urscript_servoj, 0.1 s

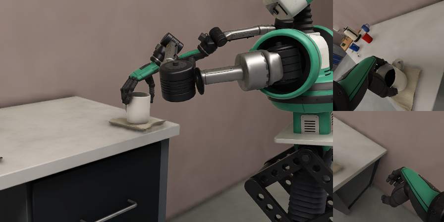R joints 123 56 -112 119 -115 54 -100, 535 -122 123, 9 26 -96, 100 -3 8, 42, tips 14 18 124, 21 76 125, 4 75 125, -13 76 121, -28 78 109. L joints 83 41 -70 107 44 -111 96, 539 182 90, -1 0 -100, -72 -70 0, 75, tips 15 -6 125, 21 -99 126, 3 -94 126, -12 -94 122, -28 -94 107. Torso joints 231. Camera -249 1411 420, 47 -85 -24, -87 -49 4
servoj([2.1409, 0.9845, -1.9546, 2.0786, -2.0133, 0.9395, -1.7478]) # right
rq_move(143) # right
set_thumb([0.014, 0.018, 0.124]) # right
set_index([0.021, 0.076, 0.125]) # right
set_middle([0.004, 0.075, 0.125]) # right
set_ring([-0.013, 0.076, 0.121]) # right
set_little([-0.028, 0.078, 0.109]) # right
servoj([1.4507, 0.7180, -1.2199, 1.8695, 0.7750, -1.9325, 1.6717]) # left
rq_move(56) # left
set_thumb([0.015, -0.006, 0.125]) # left
set_index([0.021, -0.099, 0.126]) # left
set_middle([0.003, -0.094, 0.126]) # left
set_ring([-0.012, -0.094, 0.122]) # left
set_little([-0.028, -0.094, 0.107]) # left
set_torso([0.231])

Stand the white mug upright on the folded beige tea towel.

servoj([2.1411, 0.9864, -1.9547, 2.0805, -2.0139, 0.9396, -1.7475]) # right
rq_move(142) # right
set_thumb([0.015, 0.018, 0.124]) # right
set_middle([0.004, 0.075, 0.126]) # right
servoj([1.4447, 0.7208, -1.2214, 1.8746, 0.7699, -1.9306, 1.6753]) # left
rq_move(97) # left
set_thumb([0.016, -0.035, 0.121]) # left
set_index([0.021, -0.087, 0.128]) # left
set_middle([0.003, -0.083, 0.125]) # left
set_ring([-0.012, -0.093, 0.122]) # left
